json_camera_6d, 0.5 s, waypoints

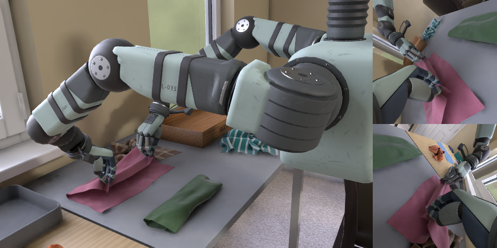R -105 86 1058, -1 95 30, -59 24 -77, 0, tips 13 40 101, 18 47 105, 3 49 104, -10 44 102. L -208 146 908, 6 93 37, -55 34 -77, 0, tips 14 -39 102, 18 -49 105, 3 -48 104, -11 -44 102. Base. Camera 1223, -4 -94 -33
{"right": {"position": [-0.105, 0.086, 1.058], "rotation": [0.811, 0.186, -0.555, -0.585, 0.242, -0.774], "gripper": 0.000, "thumb": [0.013, 0.040, 0.101], "index": [0.018, 0.047, 0.105], "middle": [0.003, 0.049, 0.104], "ring": [-0.010, 0.044, 0.102]}, "left": {"position": [-0.208, 0.146, 0.908], "rotation": [0.835, 0.151, -0.530, -0.547, 0.339, -0.766], "gripper": 0.000, "thumb": [0.014, -0.039, 0.102], "index": [0.018, -0.049, 0.105], "middle": [0.003, -0.048, 0.104], "ring": [-0.011, -0.044, 0.102]}, "base": [0.000, 0.000, 0.000]}

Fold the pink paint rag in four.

{"right": {"position": [-0.102, 0.090, 1.057], "rotation": [0.810, 0.174, -0.559, -0.586, 0.240, -0.774], "gripper": 0.000, "thumb": [0.015, 0.052, 0.095], "index": [0.017, 0.037, 0.101], "middle": [0.004, 0.045, 0.102], "ring": [-0.010, 0.044, 0.102]}, "left": {"position": [-0.206, 0.149, 0.907], "rotation": [0.835, 0.145, -0.531, -0.546, 0.338, -0.767], "gripper": 0.000, "thumb": [0.015, -0.052, 0.095], "index": [0.017, -0.038, 0.100], "middle": [0.004, -0.043, 0.102], "ring": [-0.011, -0.045, 0.102]}, "base": [0.000, 0.000, 0.000]}
